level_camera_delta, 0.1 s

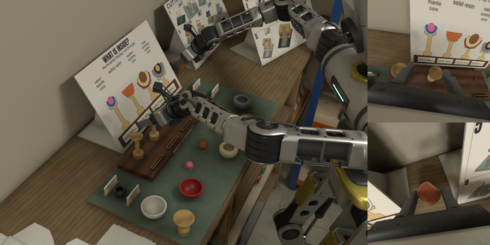R -15 923 1454, -55 76 34, 52 0 85, 56. L -103 845 1012, -62 64 46, 60 0 80, 73. Base. Camera 992, 0 65 76, 100 0 0

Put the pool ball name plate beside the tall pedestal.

R525485475500500500493 L491499450500497500500
